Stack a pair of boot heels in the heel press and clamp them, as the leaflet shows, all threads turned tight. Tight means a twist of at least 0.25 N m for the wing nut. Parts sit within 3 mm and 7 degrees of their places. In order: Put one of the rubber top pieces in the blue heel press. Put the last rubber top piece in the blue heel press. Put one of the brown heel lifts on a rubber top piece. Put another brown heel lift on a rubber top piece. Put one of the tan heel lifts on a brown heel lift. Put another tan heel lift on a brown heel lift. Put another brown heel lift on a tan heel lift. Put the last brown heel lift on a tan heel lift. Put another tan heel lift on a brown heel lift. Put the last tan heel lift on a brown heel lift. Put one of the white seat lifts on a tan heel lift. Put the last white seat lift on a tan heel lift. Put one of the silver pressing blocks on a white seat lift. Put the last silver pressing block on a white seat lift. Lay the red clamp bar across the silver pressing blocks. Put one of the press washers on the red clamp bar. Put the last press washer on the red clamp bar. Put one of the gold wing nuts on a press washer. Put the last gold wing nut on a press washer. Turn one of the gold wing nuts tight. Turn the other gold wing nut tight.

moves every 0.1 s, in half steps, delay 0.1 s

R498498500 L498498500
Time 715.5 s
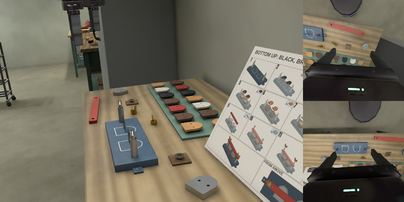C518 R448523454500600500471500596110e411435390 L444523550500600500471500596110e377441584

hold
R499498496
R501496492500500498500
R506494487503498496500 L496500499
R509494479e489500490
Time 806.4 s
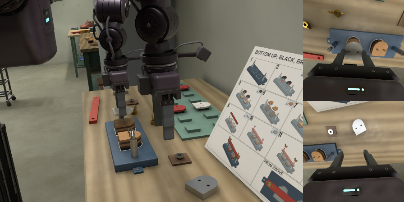C518 R500565396500600500522500402064e465473336 L471578466500600501522500402053e477476531

L498500502
R498498504 L498500504
R498498506 L498500506
L498500504
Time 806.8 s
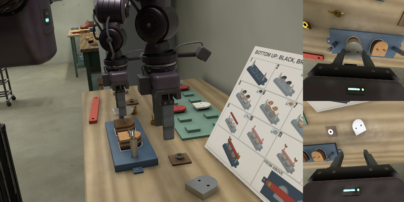C518 R501565396500600500522500402064e465473336 L471578466500600501522501402053e477477531

hold
hold
L498506502
L498512502
L498516502
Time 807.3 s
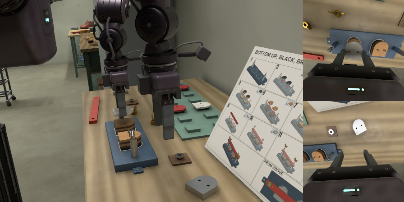C518 R500565396500600500522500402064e465473336 L471579467500600501522501402053e477477532

L498516502
L496514500
L496512500
L498512502498500500500
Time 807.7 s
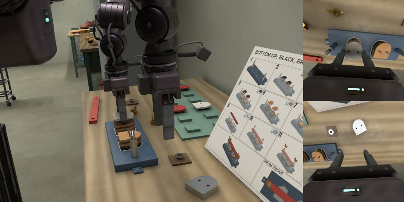C518 R501565396500600500522500402064e465473336 L471583467500600501522501402053e478479531

L498514502
L498512502
L498508502500500500511
hold
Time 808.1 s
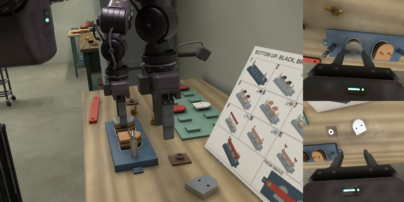C518 R501565396500600500522500402064e465473336 L471586467500600500522500402053e478481531

hold
hold
hold
hold
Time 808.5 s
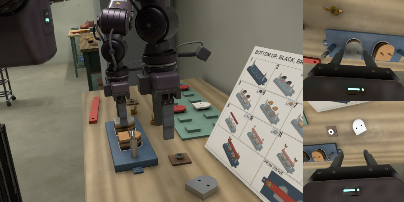C518 R500565396500600500522500402064e465473336 L471586467500600500522500402064e478482531

L498496502
L498486502
L502472504
L514468512
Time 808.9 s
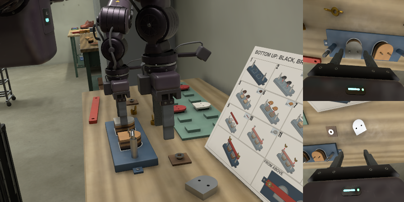C518 R501565396500600500522500402064e465473336 L471584467500600500522500402064e478481531

L530470525500502500503
L555482541
L579494556e479480542
L591502566
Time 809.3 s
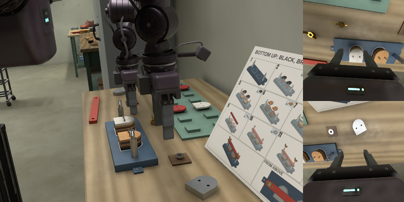C518 R500565396500600500522500402064e465473336 L481579473500600500521500402064e475477537

L595502570500502500500
L595506570
L595508570500502498500
L595510570
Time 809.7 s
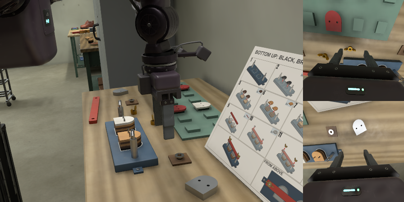C518 R501565396500600500522500402064e465473336 L503581489499600500520500402067e471475545

L595510568e508502486
L595512568500502500500
L593510568
L581510560
